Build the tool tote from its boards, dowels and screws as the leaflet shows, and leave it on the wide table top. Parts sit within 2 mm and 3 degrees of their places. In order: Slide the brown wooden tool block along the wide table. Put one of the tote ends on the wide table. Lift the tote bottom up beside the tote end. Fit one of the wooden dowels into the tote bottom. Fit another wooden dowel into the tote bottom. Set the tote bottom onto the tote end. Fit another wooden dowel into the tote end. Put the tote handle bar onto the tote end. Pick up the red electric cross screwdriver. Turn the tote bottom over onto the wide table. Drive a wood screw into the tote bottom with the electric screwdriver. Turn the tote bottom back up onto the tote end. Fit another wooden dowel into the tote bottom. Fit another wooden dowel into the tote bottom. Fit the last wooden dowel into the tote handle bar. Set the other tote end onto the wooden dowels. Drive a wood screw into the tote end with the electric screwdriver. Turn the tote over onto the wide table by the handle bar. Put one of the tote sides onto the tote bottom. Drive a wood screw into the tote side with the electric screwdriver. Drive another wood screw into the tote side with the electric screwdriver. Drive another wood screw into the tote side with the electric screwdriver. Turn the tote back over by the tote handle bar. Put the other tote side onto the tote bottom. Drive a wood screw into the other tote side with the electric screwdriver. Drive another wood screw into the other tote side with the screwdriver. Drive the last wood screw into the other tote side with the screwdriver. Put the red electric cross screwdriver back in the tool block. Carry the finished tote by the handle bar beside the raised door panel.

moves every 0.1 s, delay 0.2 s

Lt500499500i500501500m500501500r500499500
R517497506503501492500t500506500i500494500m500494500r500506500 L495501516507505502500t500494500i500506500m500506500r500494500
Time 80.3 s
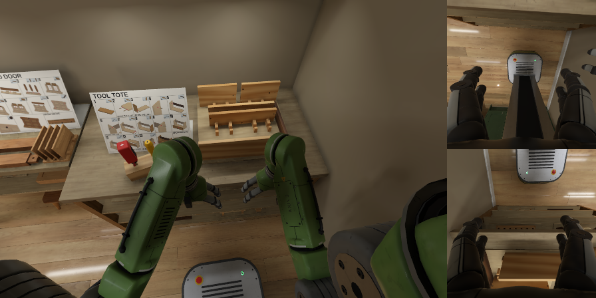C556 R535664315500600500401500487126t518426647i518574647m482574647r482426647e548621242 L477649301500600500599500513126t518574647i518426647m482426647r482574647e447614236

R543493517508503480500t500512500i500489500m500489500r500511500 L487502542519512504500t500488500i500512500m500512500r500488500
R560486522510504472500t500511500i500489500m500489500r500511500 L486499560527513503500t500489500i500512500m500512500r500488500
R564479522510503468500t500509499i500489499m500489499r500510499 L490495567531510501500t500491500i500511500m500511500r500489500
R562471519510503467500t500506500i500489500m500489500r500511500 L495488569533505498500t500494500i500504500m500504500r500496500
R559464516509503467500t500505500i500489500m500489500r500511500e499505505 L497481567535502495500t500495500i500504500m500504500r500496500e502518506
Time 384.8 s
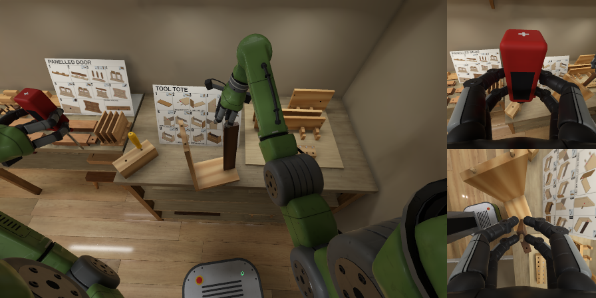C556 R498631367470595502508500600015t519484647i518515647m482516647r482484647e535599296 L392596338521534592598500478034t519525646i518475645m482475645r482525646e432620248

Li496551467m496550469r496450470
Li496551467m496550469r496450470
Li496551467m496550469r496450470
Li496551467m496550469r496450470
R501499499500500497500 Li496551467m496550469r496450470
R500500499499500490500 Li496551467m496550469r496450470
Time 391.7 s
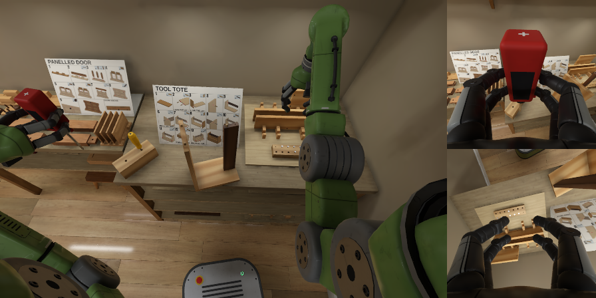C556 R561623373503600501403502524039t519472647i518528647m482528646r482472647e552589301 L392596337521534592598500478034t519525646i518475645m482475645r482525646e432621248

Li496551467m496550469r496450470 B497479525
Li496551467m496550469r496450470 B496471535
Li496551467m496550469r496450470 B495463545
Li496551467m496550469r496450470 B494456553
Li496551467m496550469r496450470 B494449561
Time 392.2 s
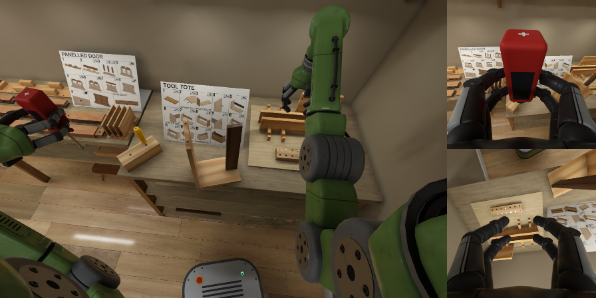C556 R562622373503600501403503525039t519472647i518528647m482528646r482472647e553589300 L393597337521534592598500478034t519525646i518475645m482475645r482525646e432621249

Li496551467m496550469r496450470 B494444566
Li496551467m496550469r496450470 B494440572
Li496551467m496550469r496450470 B494437576
Li496551467m496550469r496450470 B493435579
Li496551467m496550469r496450470 B493434579
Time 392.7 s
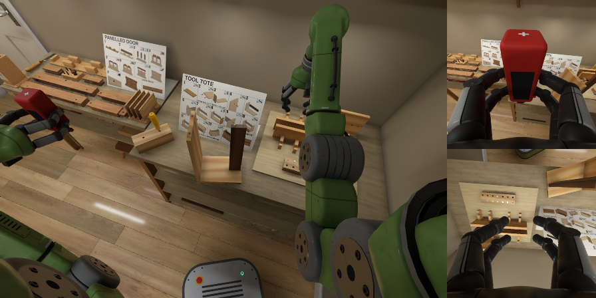C556 R561622374503600501403502525039t519472647i518528647m482528646r482472647e551589301 L392596338521534592598500478034t519525646i518475645m482475645r482525646e429621250

Li496551467m496550469r496450470 B493435579
Li496551467m496550469r496450470 B494436577
Li496551467m496550469r496450470 B494439573
Li496551467m496550469r496450470 B494443568
Li496551467m496550469r496450470 B494448563
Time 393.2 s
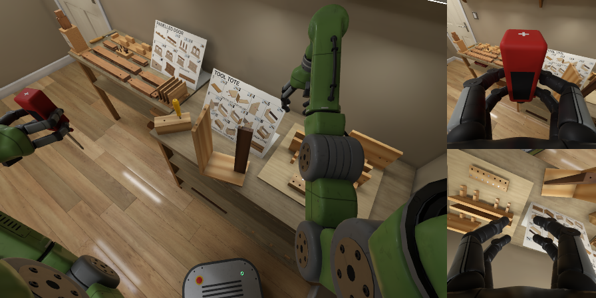C556 R561622374503600501403502525039t519472647i518528647m482528646r482472647e550589301 L392596338521534592598500478034t519525646i518475645m482475645r482525646e429621251

Li496551467m496550469r496450470 B494454556
Li496551467m496550469r496450470 B495460548
Li496551467m496550469r496450470 B496468538
Li496551467m496550469r496450470 B497476529
Li496551467m496550469r496450470 B497485519
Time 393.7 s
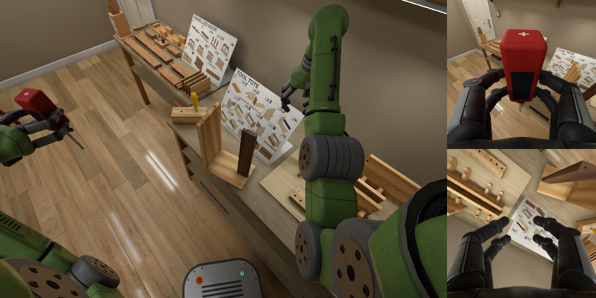C556 R560623374503600501403502525039t519472647i518528647m482528646r482472647e550589301 L392596338520534592598500478034t519525646i518475645m482475645r482525646e429621249

Li496551467m496550469r496450470
Li496551467m496550469r496450470
Li496551467m496550469r496450470
Li496551467m496550469r496450470
Li496551467m496550469r496450470
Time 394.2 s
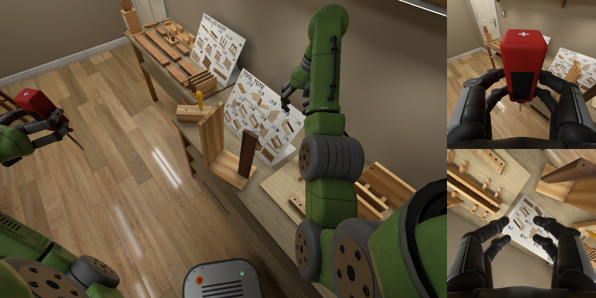C556 R560623373503600501403502525039t519472647i518528647m482528646r482472647e551589301 L391596337520534592598500478034t519525646i518475645m482475645r482525646e431621248

Li496551467m496550469r496450470
Li496551467m496550469r496450470
Li496551467m496550469r496450470
Lt501463481i496551467m496550469r496450469
Li496551467m496550469r496450469
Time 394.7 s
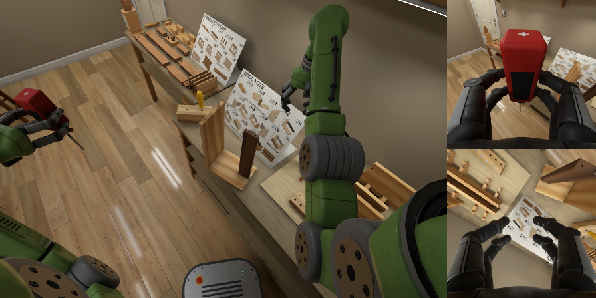C556 R561623373503600501403502525039t519472647i518528647m482528646r482472647e551589301 L392596337521534592598500478034t519525646i518475645m482475645r482525646e431621248

Li496551467m496550469r496450470
R500501498 L500500498i496551467m496550469r496450470
R501506498e500507501 L501505498i496551467m496549469r496450470e499506501
R501514499e500514502 L502513498i496551467m496549469r496450470e499515501
R501521499e500521502 L501520499i496551467m496549469r496450470e500521500
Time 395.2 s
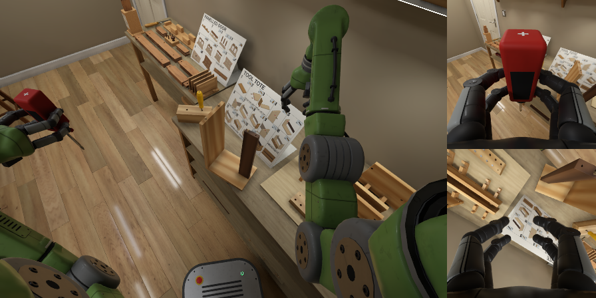C556 R561623373503600501403502525039t519472647i518528647m482528646r482472647e552589301 L392597337521534592598500478034t520525646i518474645m482475645r482525646e432621247

R501526499e500526501 L501525499i496551467m496549469r496450470e501523500
R501525499e500526501 L500524499i496551467m496549469r496450470e501523500
R501523498e500524501 L500522498i496551467m496549469r496450470e500523500
R500520498e500522501 L501520498t499463482i496551467m496549469r496450470e499522501
R500522498e500523501 L501521498i496551467m496549469r496450470e500523501
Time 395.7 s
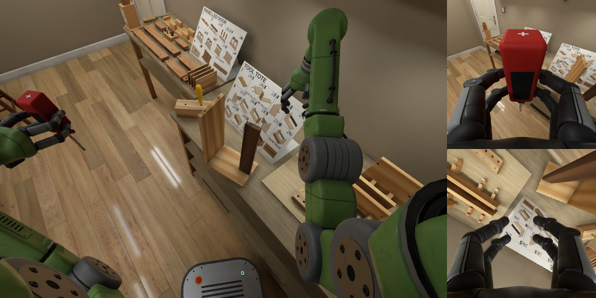C556 R561624373503600501403502524039t519472647i518528647m482528646r482472647e552589301 L392598337521534592598500478034t520525646i518474645m482475645r482525646e432620247

R501522499e500523501 L501521499i496551467m496550469r496450470e499522501
R501521499e500522501 L500520499i496551467m496550469r496450470e499522501
R501516499e500517501 L501515499i496551467m496550469r496450470e497519502
R500508499e500510501 L501508498i496551467m496550469r496450469e497513502
Li496551467m496550469r496450470
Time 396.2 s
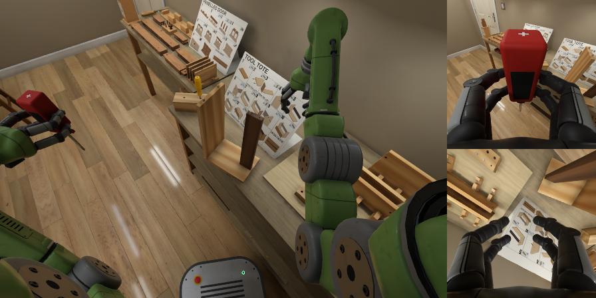C556 R561624373503600501403502525039t519472647i518528647m482528646r482472647e552589301 L392598338521534592598500478034t519525646i518475645m482475645r482525646e432620247

Li496551467m496550469r496450470
R501500498 Li496551467m496550469r496450470
Li496551467m496550469r496450469
Li496551467m496550469r496450469
L511496502500505499500i496551467m496550469r496450470
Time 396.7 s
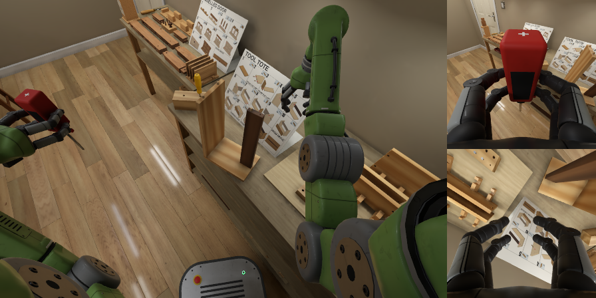C556 R561623373503600501403502525039t519472647i518528647m482528646r482472647e552589302 L392597337521534592598500478034t519525646i518475645m482475645r482525646e432621248

L528491505501511498500i496551467m496550469r496450470
L540487508502516498500i496551467m496550469r496450470
L544487508502518497500i496551467m496550469r496450469
L544487508502518497500i496551467m496550469r496450469
L544487509502518497500i496551467m496550469r496450470
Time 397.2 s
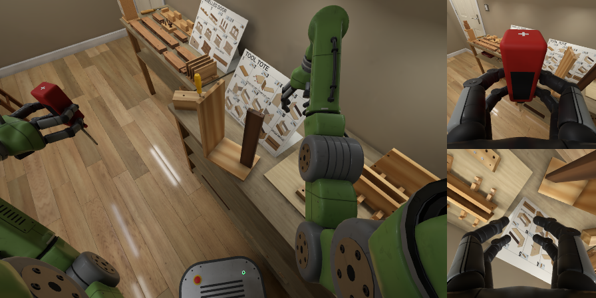C556 R561623373503600501403502525039t519472647i518528647m482528646r482472647e552589302 L404594340537532587592498462034t519525646i518475645m482475645r482525646e432620249

L545489508502518497500i496551467m496550469r496450470
L546492507501518497500i496551467m496550469r496450470
L548496504501516497500i496551467m496550469r496450469
L550502501501514498500i496551467m496550469r496450469
L551507497500512499500i496551467m496550469r496450470
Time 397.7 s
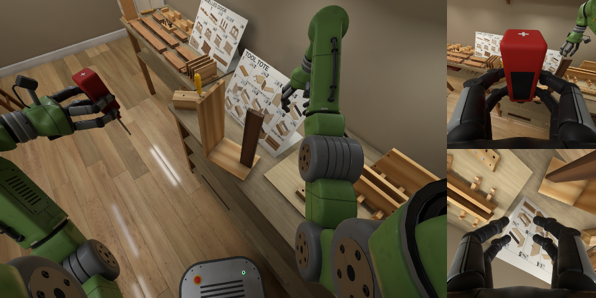C556 R561623373503600501403503525039t519472647i518528647m482528646r482472647e552589301 L429588344564528572576495435034t519525646i518475645m482475645r482525646e432617254

L553510496500511500500i496551467m496550469r496450470
L555511495500511500500i496551467m496550469r496450470
L554512495500511500500i496551467m496550469r496450469
L554512495500512500500i496551467m496550469r496450469
L554512496500512499500i497551467m496550469r496450470
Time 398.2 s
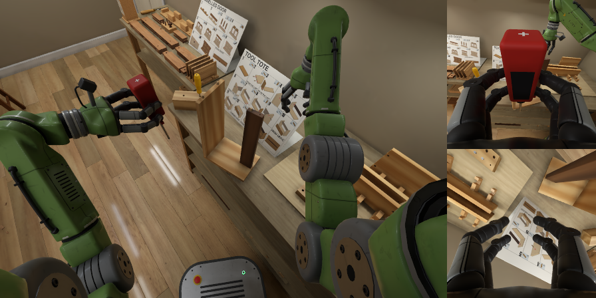C556 R561623373503600501403502525039t519472647i518528647m482528646r482472647e551589301 L457593343578527557560494420034t519525646i518475645m482475645r482525646e439620253

L554513496500511499500i497551467m496550469r496450470
L554512495500511500500i497551467m496550469r496450469
L554514494500511500500i497551467m496550469r496450469
L553515494501510500500i497551467m496550469r496450469
L552518492501509501500i497551467m496550469r496450470
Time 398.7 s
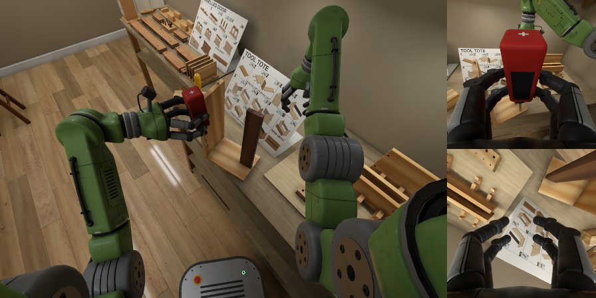C556 R561623373503600501403502525039t519472647i518528647m482528646r482472647e551589301 L486600341588527540543494410034t519525646i518475645m482475645r482525646e445623251

L551519491501507501500i497551467m496550469r496450469
L551521490501507501500i497551467m496550469r496450469
L550521490501507501500t500463481i497551467m496550469r496450469
L550521490501507502500i497551467m496550469r496450470
L550521490501507502500i497551467m496550469r496450470
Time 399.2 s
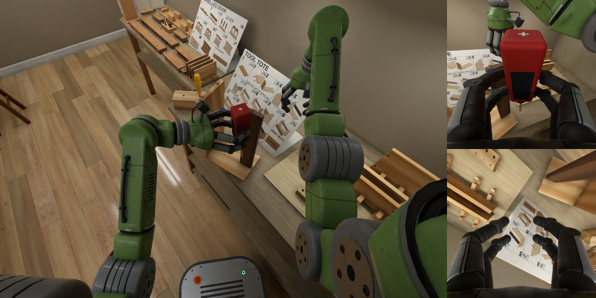C556 R561623373503600501403502525039t519472647i518528647m482528646r482472647e551589301 L514610337592528526529496404034t519525646i518475645m482475645r482525646e449626251

L551522489501507501500i497551467m496550469r496450470
L550522489501506501500i497551467m496550469r496450470
L550522490501506502500i497551467m497550469r496450470
L550521490501507502500i497551467m497550469r496450470
L550521490501507501500i497551467m497550469r496450470
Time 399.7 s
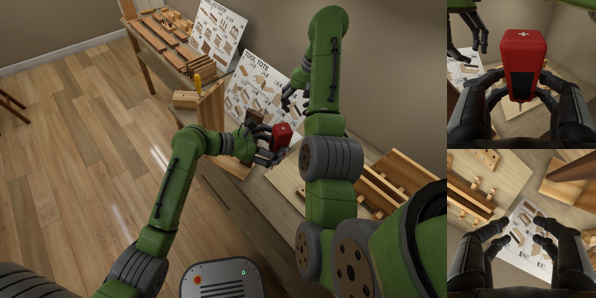C556 R561623373503600501403502525039t519472647i518528647m482528646r482472647e551590301 L541622332594530515517498401034t519525646i518475645m482475645r482525646e454628254

L549521490501506501500i497551467m497550469r496450470
L547520491501506502500i497551467m497550469r496450470
L543518491501506502500i497551467m497550469r496450470
L537515492501505501500i497551467m497550469r496450470
L532514493501504501500i497551467m497550469r496450470
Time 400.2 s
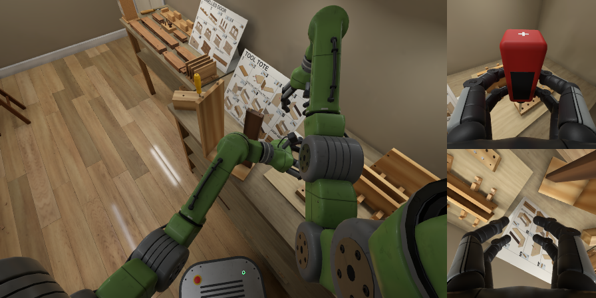C556 R561623373503600501403502525039t519472647i518528647m482528646r482472647e551590301 L568634327594533503504499400034t519525646i518475645m482475645r482525646e464628262

L527511494501503501500i497551467m497550469r496450470
L522509495501503501500i497551467m497550469r496450470
L517507495i497551467m497550469r496450470
L512504496500501500500i497551467m497550469r496450470
L507502497i497551467m497550469r496450470
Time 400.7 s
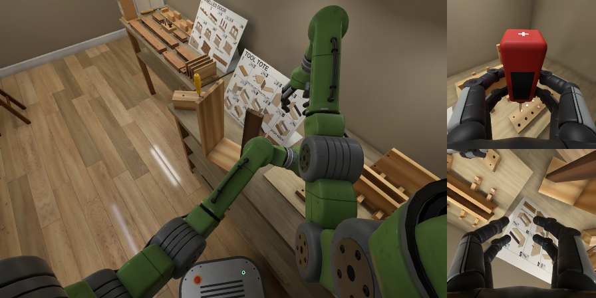C556 R560623373503600501403502525039t519472647i518528647m482528646r482472647e551589301 L583641324594535497497500400034t519525646i518475645m482475645r482525646e473626267

Li497551467m497550469r496450470
Li497551467m497550469r496450470
Li497551467m497550469r496450470
Li497551467m497550469r497450470
Li497551467m497550469r497450470
Li497551467m497550469r497450470
Li497551467m497550469r497450470
Li497551467m497550469r497450470
L497498499i497551467m497550469r497450470
Li497551467m497550469r497450470
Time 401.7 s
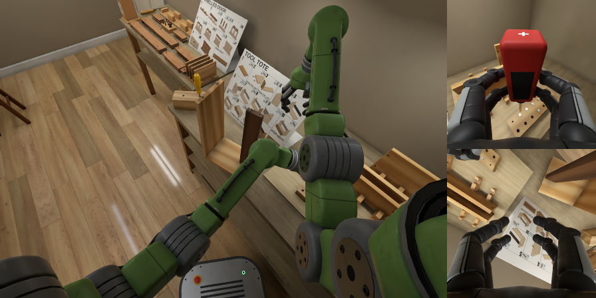C556 R560623373503600501403502525039t519472647i518528647m482528646r482472647e551589301 L586642324594535496496500400034t519525646i518475645m482475645r482525646e475626268

Li497551467m497550469r497450470
Li497551467m497550469r497450470
Li497551467m497550469r497450470
L499500498i497551467m497550469r497450470
L499505499i497551467m497550469r497450470
L499512500i497551467m497550469r497450470
L500514500i497551467m497550469r497450470
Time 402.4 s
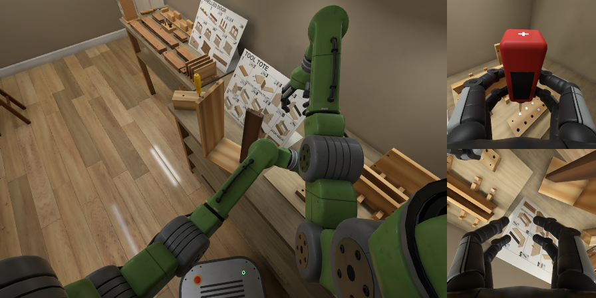C556 R560623373503600501403502525039t519472647i518528647m482528646r482472647e551589301 L586642324594535496496500400034t519525646i518475645m482475645r482525646e475626268

L500512499i497551467m497550469r497450469
L499508499i497551467m497550469r497450469
L499505499500500500500i497551467m497550469r497450470
L499504499i497551467m497550469r497450470
L499505498i497551467m497550469r497450470
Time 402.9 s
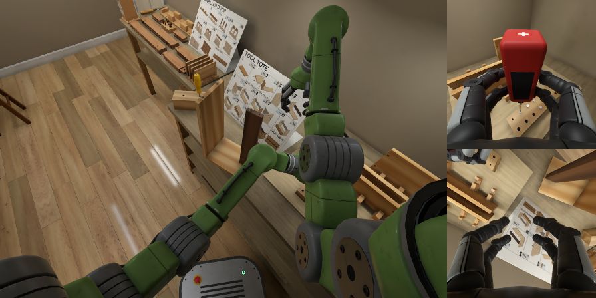C556 R560623373503600501403502525039t519472647i518528647m482528646r482472647e551589301 L586649324594534496496500400034t519525646i518475645m482475645r482525646e475627268

Li497551467m497550469r497450470
Li497551467m497550469r497450470
Li497551467m497550469r497450470
Li497551467m497550469r497450469
Li497551467m497550469r497450469
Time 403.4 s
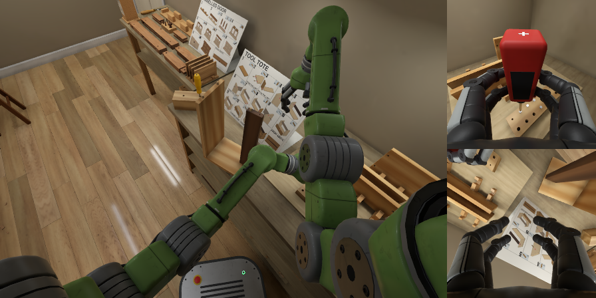C556 R561623374503600501403502525039t519472647i518528647m482528646r482472647e551590302 L586650324594534496496500400034t520525646i518475645m482475645r482525646e476627269

Li497551467m497550469r497450470
Li497551467m497550469r497450470
Li497551467m497550469r497450470
Li497551467m497550469r497450469
Li497551467m497550469r497450469
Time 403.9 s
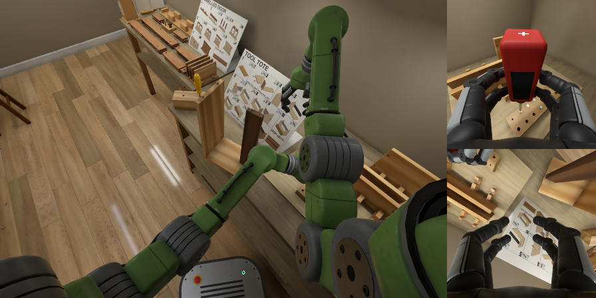C556 R561623373503600501403502525039t519472647i518528647m482528646r482472647e551590302 L586650324594534496496500400035t520525646i518475645m482475645r482525646e476627269

Li497551467m497550469r497450469
Li497551467m497550469r497450470
Li497551467m497550469r497450470
Li497551467m497550469r497450470
Li497551467m497550469r497450469
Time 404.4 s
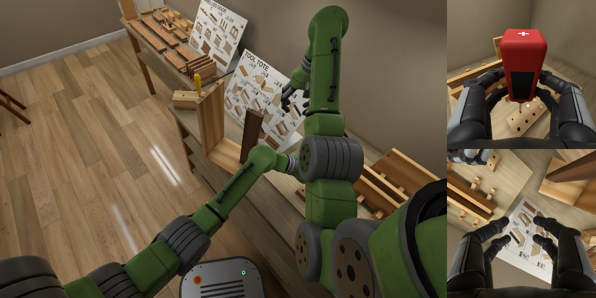C556 R561623373503600501403502525039t519472647i518528647m482528646r482472647e551590302 L586650324594534496496500400035t520525646i518475645m482475645r482525646e476627269

Li497551467m497550469r497450469
Li497551467m497550469r497450469
Li497551467m497550469r497450469
Lt500463482i497551467m497550469r497450470
Li497551467m497550469r497450469
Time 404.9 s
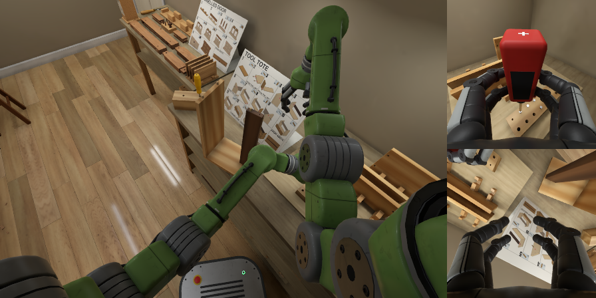C556 R561623373503600501403502525039t519472647i518528647m482528646r482472647e551590302 L586650324594534496496500400035t520525646i518475645m482475645r482525646e476627269

Li497551467m497550469r497450469
Li497551467m497550469r497450469
Li497551467m497550469r497450469
Li497551467m497550469r497450469
Li497551467m497550469r497450469
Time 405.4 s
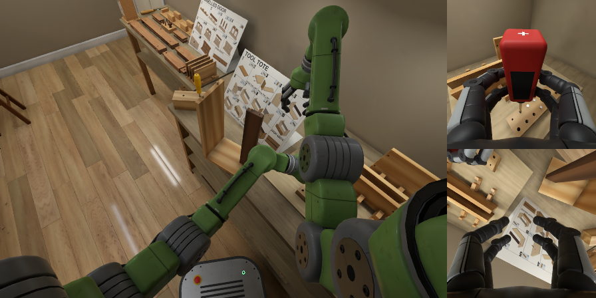C556 R561623373503600501403502525039t519472647i518528647m482528646r482472647e551590302 L586650324594534496496500400035t520525646i518475645m482475645r482525646e476627269

Li497551467m497550469r497450469
Li497551467m497550469r497450469
Li497551467m497549469r497450469
Li497551467m497549469r497450469
Li497551467m497549469r497450469
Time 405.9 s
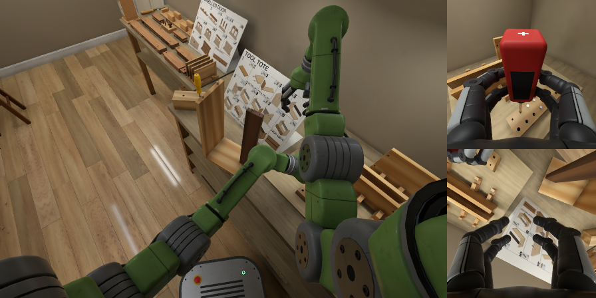C556 R561623373503600501403502525039t519472647i518528647m482528646r482472647e551590302 L586650324594534496496500400035t520525646i518475645m482475645r482525646e476627269

Li497551467m497550469r497450469
Li497551467m497550469r497450469
Li497551467m497550469r497450469
Li497551467m497549469r497450469
Li497551467m497549469r497450469
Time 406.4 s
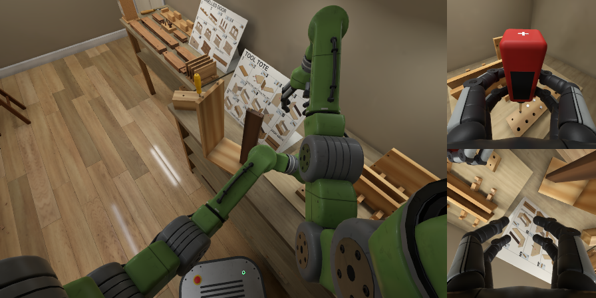C556 R561623373503600501403502525039t519472647i518528647m482528646r482472647e551590302 L586650324594534496496500400035t520525646i518475645m482475645r482525646e476627269

Li498551467m497549469r497450469
Li498551467m497550469r497450469
Li498551467m497550469r497450469
Li498551467m498550469r497450469
Li498551467m498549469r497450469
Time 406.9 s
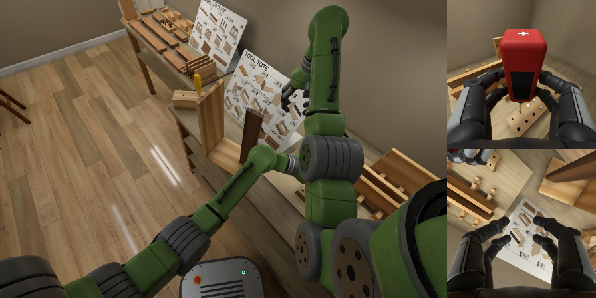C556 R561623373503600501403502525039t519472647i518528647m482528646r482472647e551590302 L586650324594534496496500400035t520525646i518475645m482475645r482525646e476627269

Li498551467m498549469r497450469
Li498551467m498549469r497450469
Li498551467m498550469r498450469
Li498551467m498550469r498450469
Li498551467m498550469r498450469
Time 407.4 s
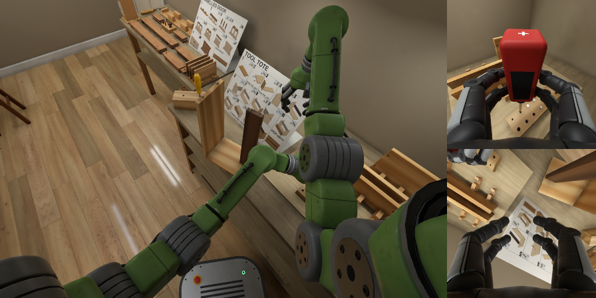C556 R561623373503600501403502525039t519472647i518528647m482528646r482472647e551590302 L586650324594534496496500400035t520525646i518475645m482475645r482525646e476627269

Li498551467m498549469r498450469
Li498551467m498549469r498450469
Li498551467m498549469r498450469
Li498551467m498550469r498450469
Li498551467m498549469r498450469
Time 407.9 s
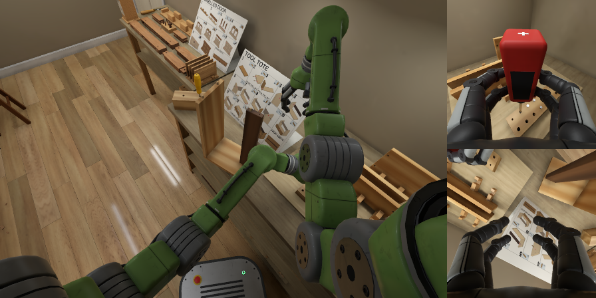C556 R561623373503600501403502525039t519472647i518528647m482528646r482472647e551590302 L586650324594534496496500400035t520525646i518475645m482475645r482525646e476627269

Li498551467m498549469r498450469
Li498551467m498549469r498450469
Li498551467m498549469r498450469
Li498551467m498550469r498450469
Li498551467m498549469r498450469
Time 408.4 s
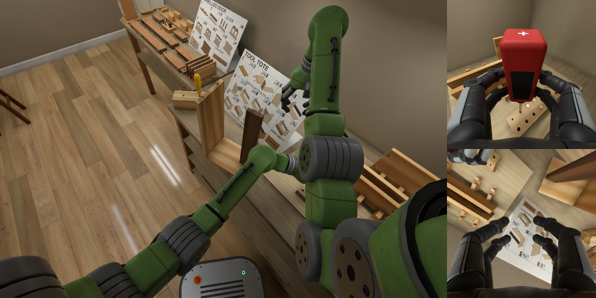C556 R561623373503600501403502525039t519472647i518528647m482528646r482472647e551590302 L586650324594534496496500400035t520525646i518475645m482475645r482525646e476627269

Li498551467m498549469r498450469
Li498551467m498549469r498450469
Li498551467m498549469r498450469
Li498551467m498549469r498450469
Li498551467m498549469r498450469
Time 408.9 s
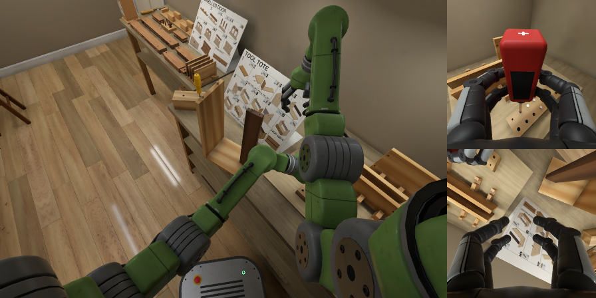C556 R561623373503600501403502525039t519472647i518528647m482528646r482472647e551590302 L586650324594534496496500400035t520525646i518475645m482475645r482525646e476627269

Li498551467m498549469r498450469
Li498551467m498549469r498450469
Li498551467m498549469r498450469
L499501499i498551467m498549469r498450469
L499494498i498551467m498549469r498450469
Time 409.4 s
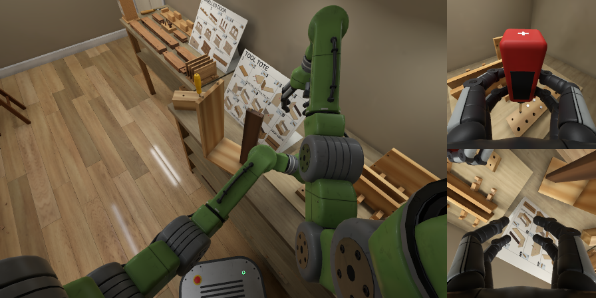C556 R561623373503600501403502525039t519472647i518528647m482528646r482472647e551590302 L586650324594534496496500400035t520525646i518475645m482475645r482525646e476627269

L499485498i498551467m498549469r498450469
L499477499i498551467m498550469r498450469
L498475499i498551467m498550469r498450469
L496474499i498551467m498549469r498450469
L490473500501499499500i498551467m498549469r498450469
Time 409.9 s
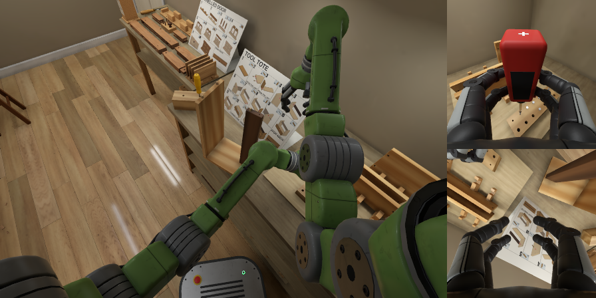C556 R560623373503600501403502525039t519472647i518528647m482528646r482472647e551589301 L586644324594535496496500400035t520525646i518475645m482475645r482525646e475626268

L472481502502495497500i498551467m498549469r498450469
L454492504502491496500i498551467m498550469r498450469
L445500504503489495500i498551467m498550469r498450469e465520471
L444503505504489494500t499463481i498551467m498549469r498450469e466519470
L444506505504489494500i498551467m498549469r498450469e469516469
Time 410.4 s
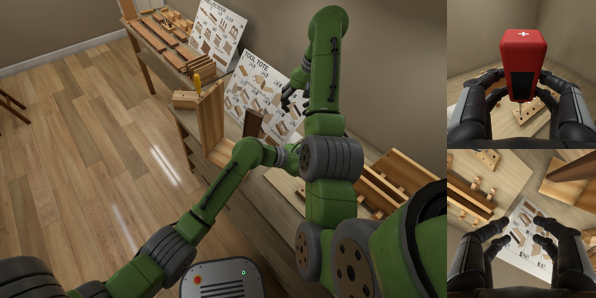C556 R560623373503600501403502525039t519472647i518528647m482528646r482472647e551589301 L572635326595531506506502400034t520525646i518475645m482475645r482525646e468628263

L444504506504489494500i498551467m498550469r498450469e472512468
L444505506503489494500i498551467m498550469r498450469
L444505506503489494500i498551467m498550469r498450469
L444505506504489494500i498551467m498550469r498450469
L444506506504489495500i498551467m498550469r498450469
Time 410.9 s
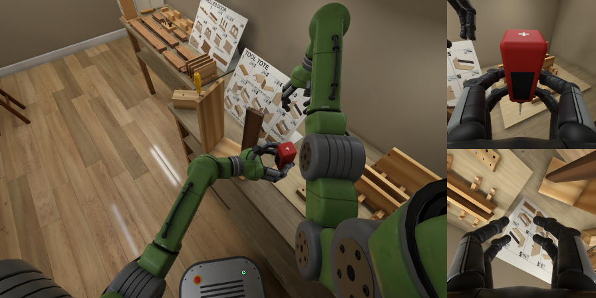C556 R561622373503600501403502525039t519472647i518528647m482528646r482472647e551588301 L543637330594520527526507404034t519525646i518475645m482475645r482525646e452635246

L444506506503489495500i498551467m498550469r498450469
L444505506503489494500i498551467m498550469r498450469
L444503506503490495500i498551467m498550469r498450469
L444501506501491497500i498551467m498550469r498450469
L444497505499493498500i498551467m498550469r498450469
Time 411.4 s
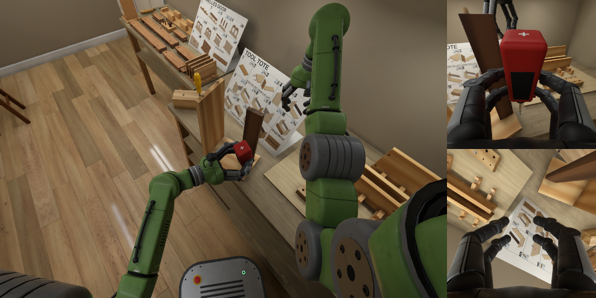C556 R561622374503600501403502525039t519472647i518528647m482528646r482472647e551588302 L513639335588509546545509411034t519525646i518475645m482475645r482525646e447637230

L444495504498495499500i498551467m498550469r498450469
L444493504497496500500i498551467m498550469r498450469
L444492504497496500500i498551467m498550469r498450469
L443492504497496500500i498551467m498550469r498450469
L443493503497496500500i498551467m498550469r498450469
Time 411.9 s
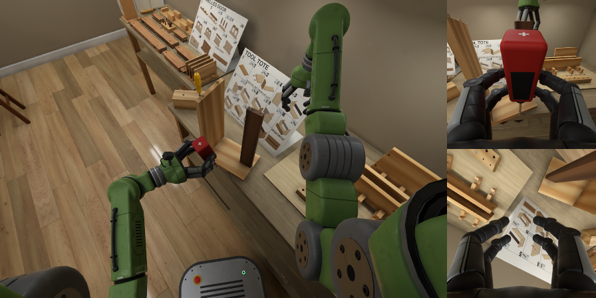C556 R561622374503600501403502525039t519472647i518528647m482528646r482472647e551588302 L483637338583509555554505416034t519525646i518475645m482475645r482525646e450636228

L444492504497496501500i498551467m498550469r498450469
L445493504496496500500i498551467m498550469r498450469
L448492503497496500500i498551467m498550469r498450469
L454493502497496501500i498551467m498550469r498450469
L462495502496493502500i498551467m498550469r498450469
